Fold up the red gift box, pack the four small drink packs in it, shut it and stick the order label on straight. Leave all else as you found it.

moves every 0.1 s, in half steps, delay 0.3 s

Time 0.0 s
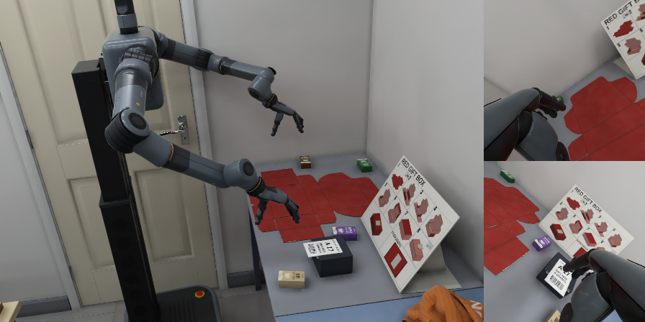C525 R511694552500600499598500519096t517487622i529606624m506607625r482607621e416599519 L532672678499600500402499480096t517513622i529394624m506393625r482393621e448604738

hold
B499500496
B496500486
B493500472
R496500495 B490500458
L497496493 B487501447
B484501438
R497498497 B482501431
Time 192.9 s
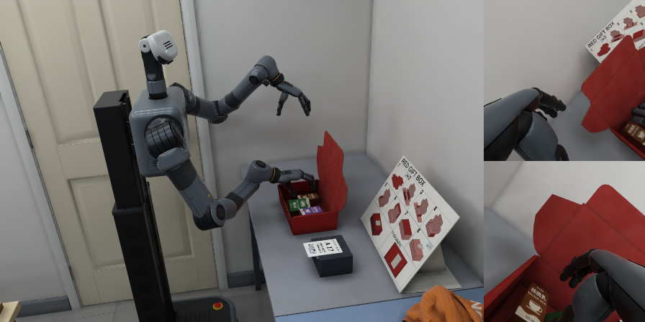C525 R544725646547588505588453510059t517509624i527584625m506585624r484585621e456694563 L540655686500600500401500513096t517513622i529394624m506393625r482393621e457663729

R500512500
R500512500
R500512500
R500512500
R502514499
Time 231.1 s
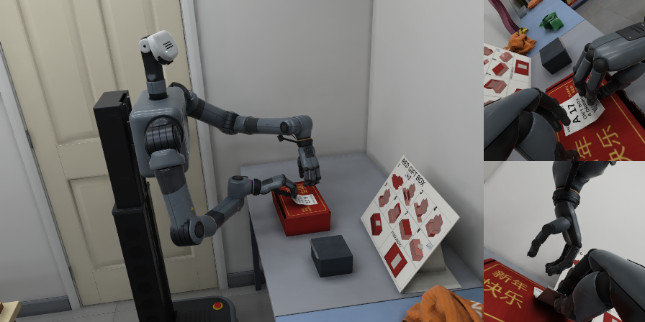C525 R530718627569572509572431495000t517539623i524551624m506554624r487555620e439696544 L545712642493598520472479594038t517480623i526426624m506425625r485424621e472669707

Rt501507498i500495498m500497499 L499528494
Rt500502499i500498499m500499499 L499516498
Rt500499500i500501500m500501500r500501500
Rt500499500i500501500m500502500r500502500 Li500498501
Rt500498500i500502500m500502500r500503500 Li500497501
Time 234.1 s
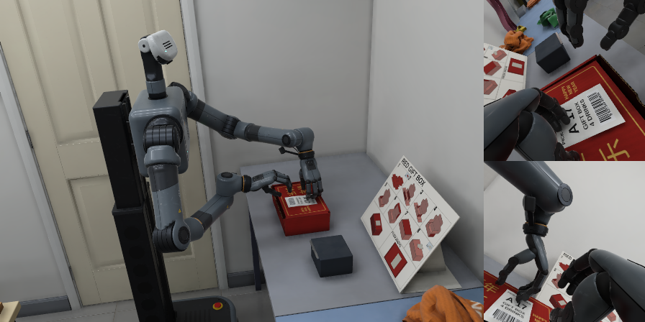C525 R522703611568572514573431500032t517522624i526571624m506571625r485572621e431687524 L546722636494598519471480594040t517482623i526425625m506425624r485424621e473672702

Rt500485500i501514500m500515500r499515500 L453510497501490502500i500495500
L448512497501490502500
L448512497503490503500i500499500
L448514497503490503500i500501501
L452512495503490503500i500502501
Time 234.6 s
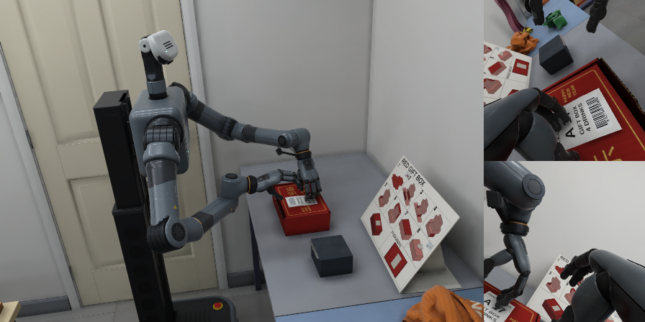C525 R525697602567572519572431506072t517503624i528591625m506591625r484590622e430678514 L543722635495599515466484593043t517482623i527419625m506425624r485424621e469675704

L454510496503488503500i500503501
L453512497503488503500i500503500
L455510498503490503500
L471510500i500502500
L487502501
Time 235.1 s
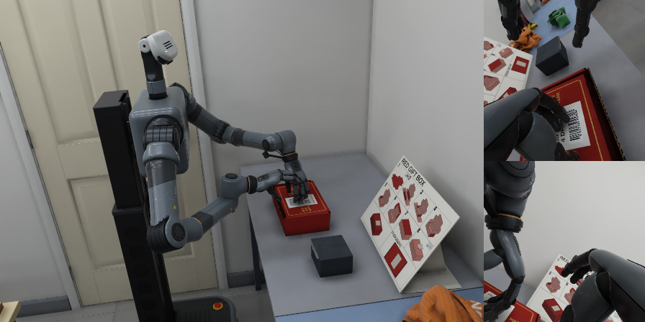C525 R525697602567572519572431506080t517498624i528594625m506595625r483595621e430678514 L531722633493599514456484588042t517482623i526422625m506425624r485424621e460679708

L495472504
L498436510t500503500i500497500m500496500r500497500
L508420532t500506500i501494499m500494500r499494500
L517428558t500503500i500498499m500497500r500498500
L523436575t500506500i501494499m500494500r499494500
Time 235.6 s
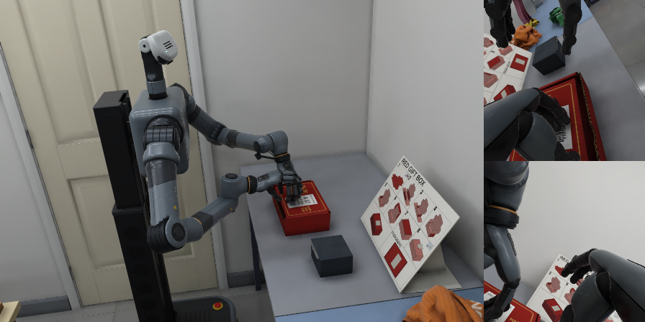C525 R525697602567572519572431506080t517498624i528594625m506595625r483595621e430678514 L524720633492599515452483586040t517482623i526425625m506425624r485424621e457681710

L526436581t500502500i500498500m500498500r500498500
L528436582t500508500i501493500m500493500r499492500
L525442574t500511500i501489500m500489500r499489500
L514464546t500513500i501488500m500488500r499488500
hold
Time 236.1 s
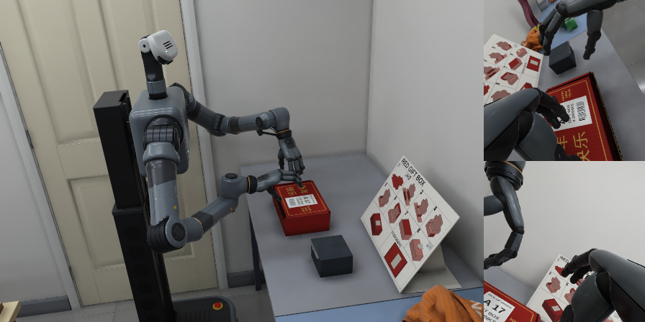C525 R525697602567572519572431506080t517498624i528594625m506595625r483595621e430678514 L529701648492599515452483586053t517488623i527418624m506418624r484418621e458673719

hold
hold
hold
hold
hold
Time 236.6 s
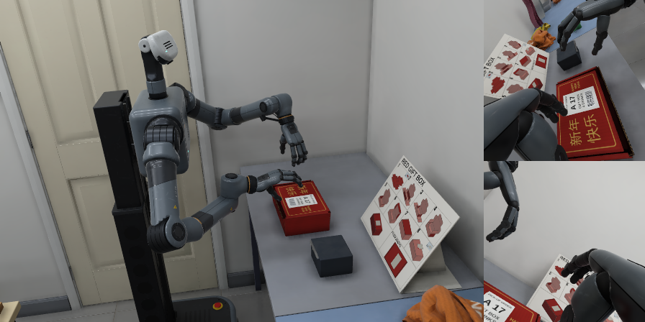C525 R525697602567572519572431506080t517498624i528594625m506595625r483595621e430678514 L532693659491598515452483586079t517501623i528406624m506406624r483405621e458669723

hold
L500500500
hold
hold
hold
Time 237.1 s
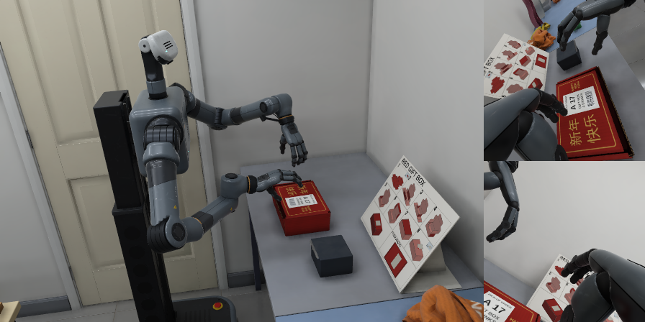C525 R525697602567572519572431506080t517498624i528594625m506595625r483595621e430678514 L532693659491598515452483586080t517502623i528406624m506406624r483405621e459669723

hold
hold
hold
hold
hold
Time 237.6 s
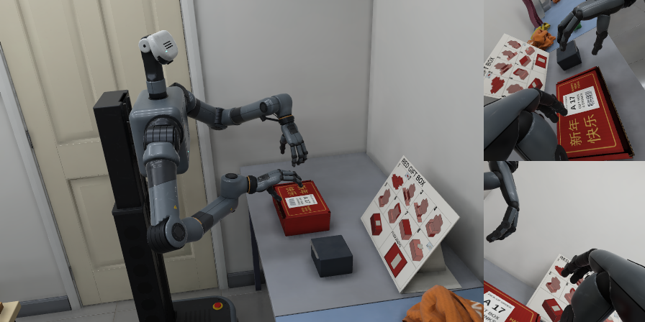C525 R525697602567572519572431506080t517498624i528594625m506595625r483595621e430678514 L532693659491598515452483586080t517502623i528406624m506406624r483405621e458669723

done
